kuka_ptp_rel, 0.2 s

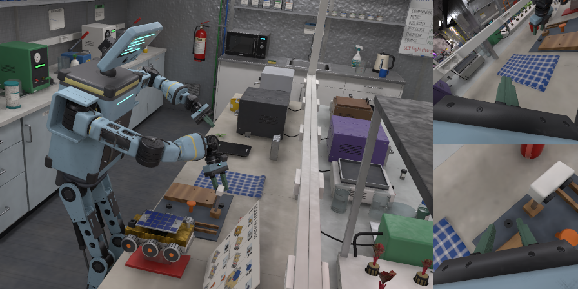R joints 87 11 -87 71 47 -87 91, 606 -89 89, 42 -26 -87, -49 -87 3, 45. L joints 104 96 -111 115 165 -18 48, 448 386 211, 73 -61 -32, -63 -43 -64, 0. Torso joints 500. Base. Camera 843 -1728 953, -16 92 -37, 98 20 9

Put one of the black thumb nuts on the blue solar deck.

R: PTP_REL {A1 -0.74, A2 -0.84, A3 -0.36, A4 -2.00, A5 -0.73, A6 1.17, A7 -0.33}
L: PTP_REL {A1 0.03, A2 -0.05, A3 -0.06, A4 -0.09, A5 0.10, A6 -0.04, A7 -0.08}
L: GRIP(0.1)
